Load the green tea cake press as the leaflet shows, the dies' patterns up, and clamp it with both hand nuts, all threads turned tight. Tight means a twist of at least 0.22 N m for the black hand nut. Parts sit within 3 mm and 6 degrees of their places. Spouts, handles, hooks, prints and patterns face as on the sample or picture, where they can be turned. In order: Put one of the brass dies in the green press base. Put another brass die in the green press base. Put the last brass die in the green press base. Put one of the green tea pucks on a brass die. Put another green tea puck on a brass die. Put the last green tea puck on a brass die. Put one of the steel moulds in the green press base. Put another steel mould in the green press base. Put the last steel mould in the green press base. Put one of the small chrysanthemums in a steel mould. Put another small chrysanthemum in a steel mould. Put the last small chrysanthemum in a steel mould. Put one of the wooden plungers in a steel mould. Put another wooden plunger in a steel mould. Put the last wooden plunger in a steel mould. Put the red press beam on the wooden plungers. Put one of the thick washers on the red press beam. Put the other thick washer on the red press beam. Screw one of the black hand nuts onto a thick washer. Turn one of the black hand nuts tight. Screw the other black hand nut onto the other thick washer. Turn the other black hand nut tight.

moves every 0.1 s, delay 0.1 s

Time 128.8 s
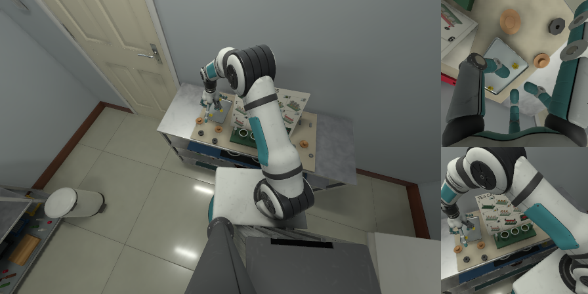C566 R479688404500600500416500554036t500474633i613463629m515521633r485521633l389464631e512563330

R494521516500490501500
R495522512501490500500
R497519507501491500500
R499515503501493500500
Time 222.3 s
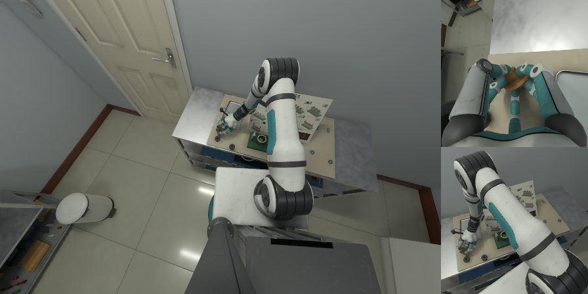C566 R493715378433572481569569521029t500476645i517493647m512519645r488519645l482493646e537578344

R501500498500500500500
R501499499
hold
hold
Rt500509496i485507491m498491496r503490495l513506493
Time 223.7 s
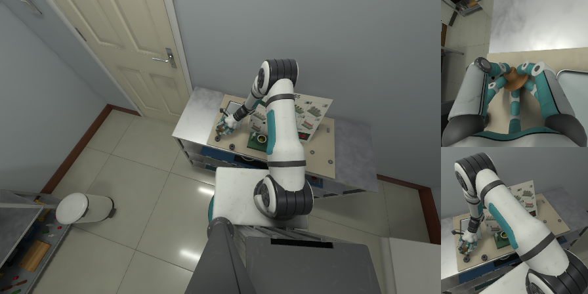C566 R493716378433572480569569520039t500471646i522492647m514522645r486522646l478491646e538579345

R509496501l493499501
R510494502t500500501
R511491502
R512488502501499499500r499500500
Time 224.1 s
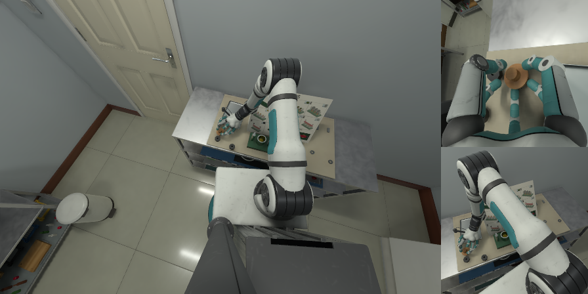C566 R496715379433572481569569520053t500465647i533489647m520528646r480528647l466489647e540578344

R509488501504497496500
R505489501507495492500
R502491500509493489500
R501491499510492487500t500502500i499501500m500499501r501499500l502500500
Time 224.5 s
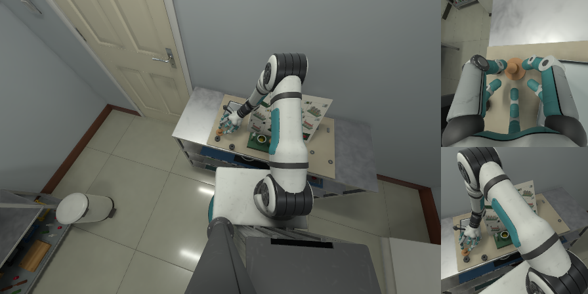C566 R500710380439577482572564527053t500465647i533489647m520528646r480528647l466489647e540572342

R501492498509491487500t500503499i497501499m499498500r502497499l503501499
R500493498509491487500t500506497i492503497m496494497r505493497l508503497
R499494499508491487500t500502500i498501500m499498500r501498500l502501500
R498493499508491487500t500501500i499500500m499498500r501499500l502500500
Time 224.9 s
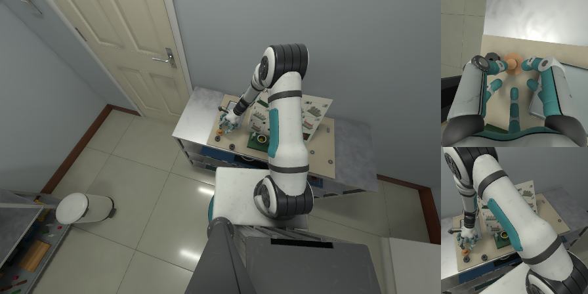C566 R500707380459590488578542546045t500469645i529491645m518525645r482524645l471491645e532562335

R497494498507491487500t500504499i495501498m496495498r503496498l505501498
R496495497507490486500t500501501i500500501m500500501r501499501l501500501
R495496498507490486500t500502501i498501501m499499501r501499501l502501501
R494496497506491487500t500499501i502500501m501501501r499501501l499500501
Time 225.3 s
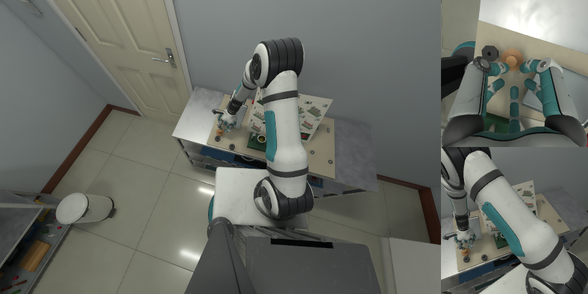C566 R499706380479598494577521561041t500471646i527491645m517523645r484522645l473491645e525557331

R495497497505492489500t500505498i493502497m495493497r504494497l507502497
R495498498504493490500t500502500i499500500m499498500r501498500l502501500
R496499498503494492500t500500501i501500500m500501500r500501500l500500501
R497498498502495494500t500503499i497501499m498497499r502497499l503501499
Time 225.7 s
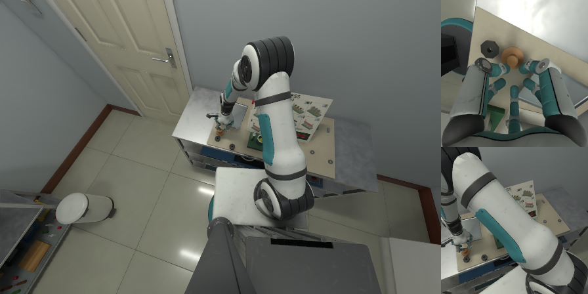C566 R497705379495600499571504570035t500474646i525492645m515520645r485520645l476492645e518556328

R499498498t500501500i500500501m500500501r500501501l500500501
Rt500502499i499500500m499499500r501499500l502501499
R501499499500500499500t500505498i494502498m496494497r504494497l508502497
Rt500499501i500500501m501501501r499501501l499500501
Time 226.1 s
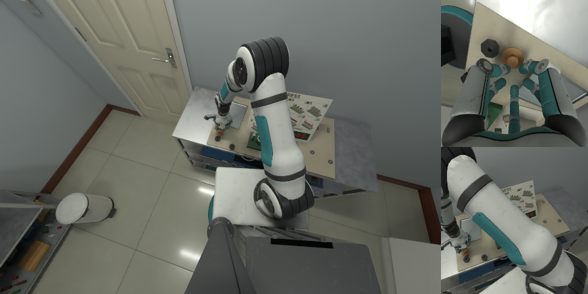C566 R497705379499600500569501572034t500475646i525492645m515520646r485520646l476492646e517556327

Rt500501500i498501500m499498500r501498500l502501500
Rt500497502i503499503m503504503r497504503l495498503
R500501498t500498501i502499501l497499501
R495507496l497499501
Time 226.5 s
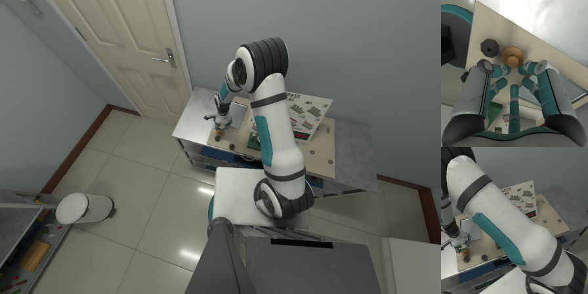C566 R497705379500600500569500572031t500476646i523493646m514519646r486519646l478493646e517556327

R491514493
R492518494
R496519496t500502500i499500500m498498500r501498500l501500500
R499517498t500505500i496501500m496495500r503496500l504501500
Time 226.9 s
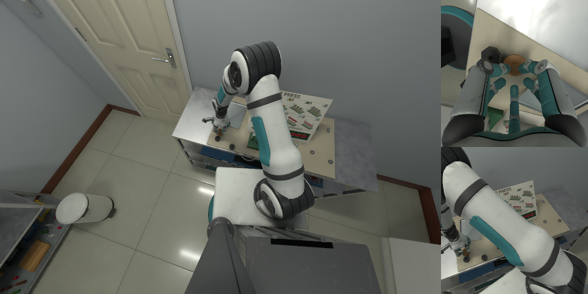C566 R494710377500600500569500572036t500474647i525492646m515521647r485521647l476492646e514560329

R500512499
R500506499t500505500i496502500m496495499r504495499l505502500
R501501499500499500500t500505500i496502500m496495499r504495499l505502500
R501499499t500505500i496502500m497495500r503496500l505502500
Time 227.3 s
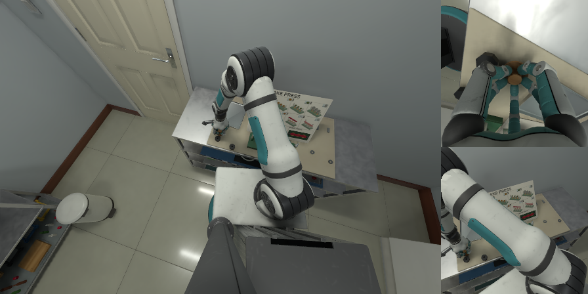C566 R493716377500600500569500572025t500479647i521493646m512517647r487517647l479493647e513564331

R501499499500500501500t500500499i495501500m500499500r500501500l505502500
Rt500499499i498501500m500500499r500500499l500500499
R501499499500500500500t500508496i492502496m493490494r506491495l510503495
Rt500515493i484505490m487483488r512483489l518506489
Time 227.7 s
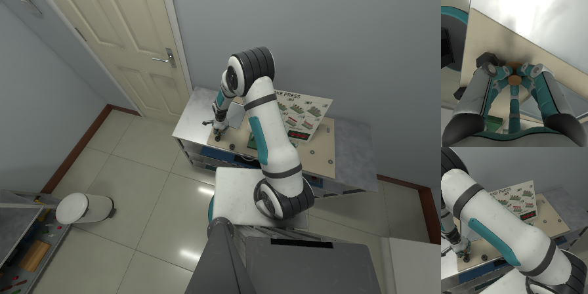C566 R493716377500600500569500573024t500480647i519494647m512516648r488516647l481494648e513564331

R501499499500501500500t500519490i477507484m484478483r515479484l525508484
Ri478507485m485479484r515480485
hold
Ri479507486r514480485
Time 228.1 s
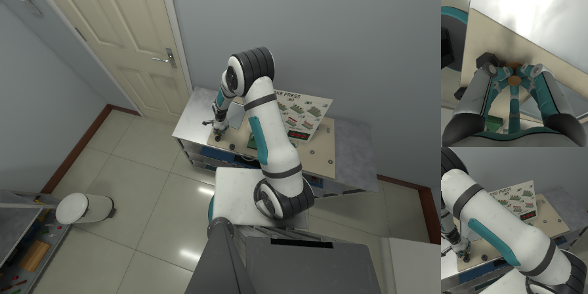C566 R493716377500600500569500572019t500482646i517495646m510514647r490514646l483495647e513564331

Rt500518490
R501496499
R501484499501499500500
R503471498501498500500
R513461495500493500500
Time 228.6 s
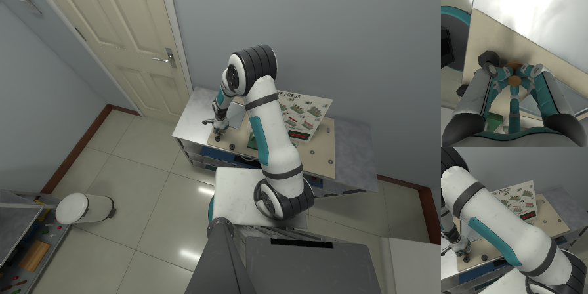C566 R493712377500600500568500573019t500482646i517495646m510514647r490514646l483495647e513562330

R525457491499489500500
R536460489500487500500
R542465487500486500500
R545470485500486500500
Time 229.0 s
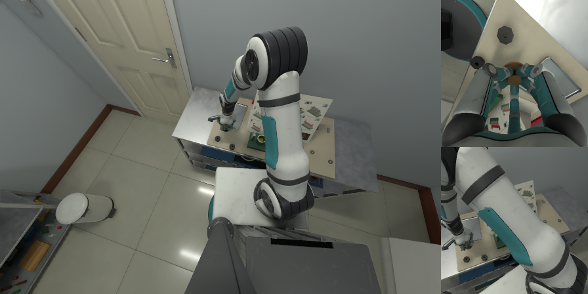C566 R507693373499600501553500585019t500482646i517495646m510514647r490514646l483495647e525545319

R547473484500486500500i480506487
R549476485500486499500
R550478485499487499500
R551481484499487499500
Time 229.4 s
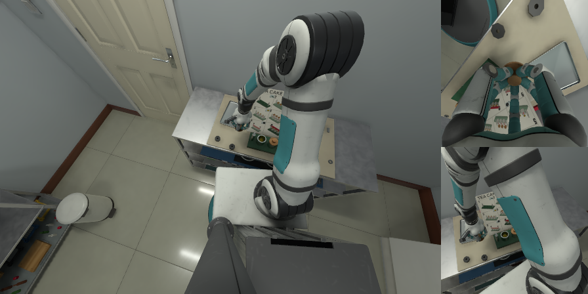C566 R527683367499600500535500594019t500482646i517495646m510514647r490514646l483495647e536536309

R552485484500486499500
R552491484500486499500
R551498485500487500500
R545508487500488500500
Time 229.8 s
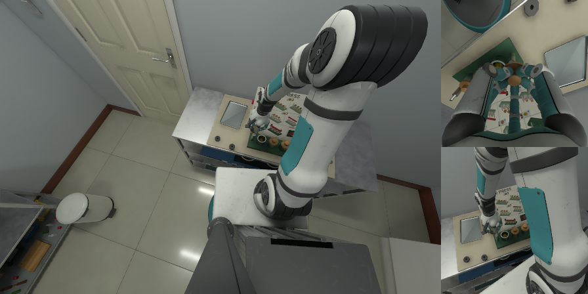C566 R547679361499600500518500598019t500482646i517495646m510514647r490514646l483495647e543532304

R535516490500490499500
R521519494500492499500
R510516497500495499500
R504510498500497499500
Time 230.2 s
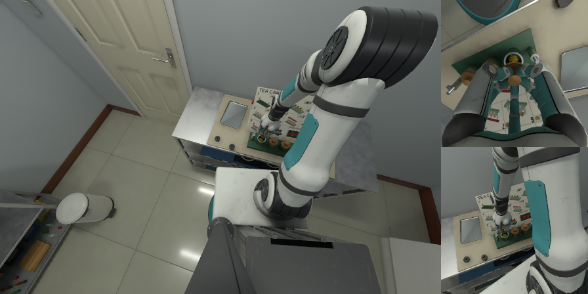C566 R559686357499600500504500600019t500482646i517495646m510514647r490514646l483495647e550534306

hold
hold
hold
hold
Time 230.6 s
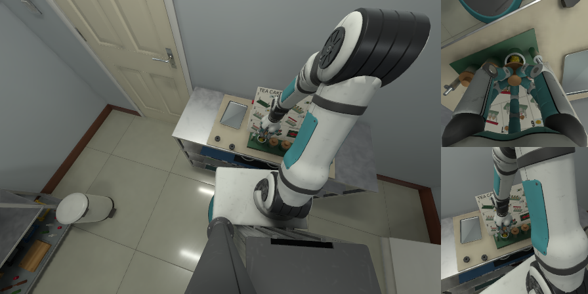C566 R560687357500600500502500600019t500482646i517495646m510514647r490514646l483495647e551536308

Rt500519489i481506488l524507484
hold
R500500499
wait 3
R500510499
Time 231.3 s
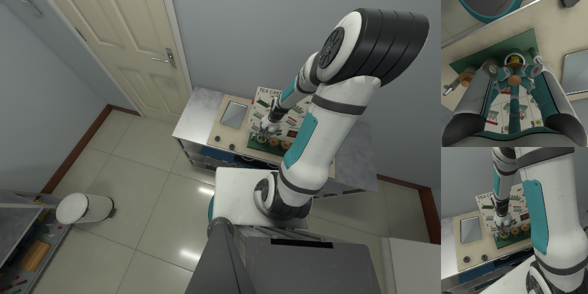C566 R559688357500600500502500600019t500482646i517495646m510514647r490514646l483495646e551536309

R500522500
R500526500
R500523499
R500517498
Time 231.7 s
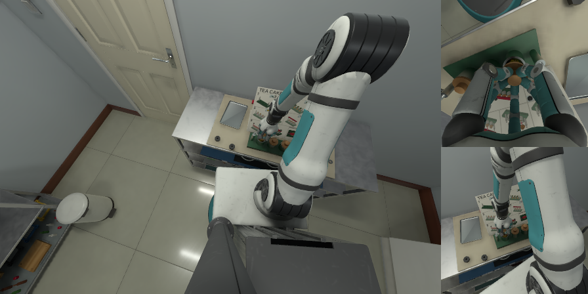C566 R559695358500600500502500600019t500482646i517495646m511514646r491515646l483495646e552540315

R500511498i482506490m485481486r512479485l525502485
R501505499
Rm484482485r511478485l525500485
hold
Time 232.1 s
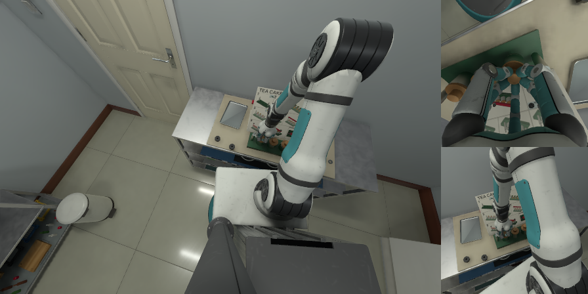C566 R559700358500600500502500600019t500482647i517495646m511513646r491515646l482497646e552543319

hold
R501499499t500520488l526499485
hold
hold
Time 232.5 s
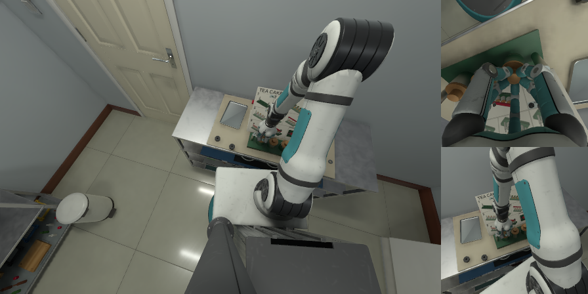C566 R559700358500600500502500600019t500481647i517495646m510513646r491514646l482496646e552543319

hold
Rm484483486r511478485l526499485
hold
hold
Rl527498485
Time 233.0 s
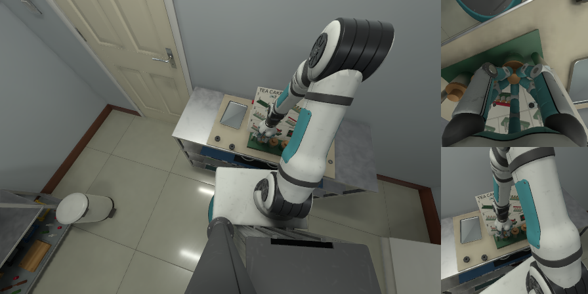C566 R559700358500600500502500600019t500481647i517495646m510513646r490514646l482496647e552543318

hold
R500500499t500511494i491503495m492491493r506489493l514500493
R500502499500499500500t500501500i500500501m501500500r501500500l500501500
R500503499t500499500i501500500r500501500
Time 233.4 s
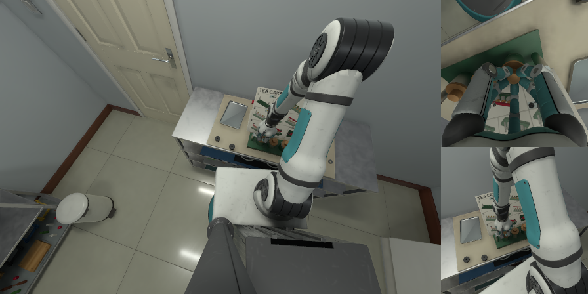C566 R559700358500600500502500600020t500481647i517495646m510514646r490515646l481496647e552543319

R501503499500500500500m501500500l500500499
Rt500499499i501500499m500500499r500500499l500500499
Ri501499499m500501499r499500499l500499499
Rt500496500i504498500m503504500r497504500l496498500
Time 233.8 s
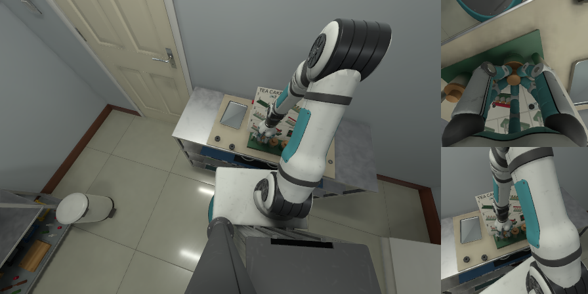C566 R559701358500600500502500600023t500479647i519495646m511515646r489516646l480496647e552544319

Rt500495500i506497500m504507500r496505500l495497500
R500493499500501501500t500496500i505498501l496497500
R500482499t500499500i502499501m502503501l498498500
R501474499r499500501l500499500
